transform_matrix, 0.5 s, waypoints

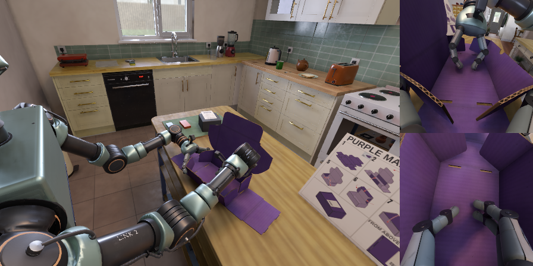R 617 7 873, -4 53 -85, 96 27 12, 25, tips 0 -22 146, 12 21 147, -12 19 146. L 610 88 894, 11 -96 -26, -99 -13 5, 126, tips 0 102 125, 12 -101 129, -12 -102 129. Base. Camera 193 -442 1473, 50 69 -52, 82 -57 3
right matrix: -0.289 0.956 -0.042 0.617 0.806 0.267 0.529 0.007 0.517 0.119 -0.848 0.873; gripper: 0.025; thumb: 0.000 -0.022 0.146; index: 0.012 0.021 0.147; middle: -0.012 0.019 0.146
left matrix: 0.078 -0.990 0.114 0.610 -0.251 -0.130 -0.959 0.088 0.965 0.046 -0.259 0.894; gripper: 0.126; thumb: 0.000 0.102 0.125; index: 0.012 -0.101 0.129; middle: -0.012 -0.102 0.129
base: 0.000 0.000 0.000

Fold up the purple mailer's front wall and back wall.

right matrix: -0.280 0.958 -0.056 0.616 0.806 0.266 0.529 0.008 0.522 0.103 -0.847 0.860; gripper: 0.045; thumb: 0.000 -0.030 0.147; middle: -0.012 0.041 0.150
left matrix: 0.078 -0.991 0.111 0.612 -0.254 -0.128 -0.959 0.086 0.964 0.047 -0.262 0.894; thumb: 0.001 0.091 0.136; index: 0.013 -0.088 0.140; middle: -0.012 -0.072 0.148
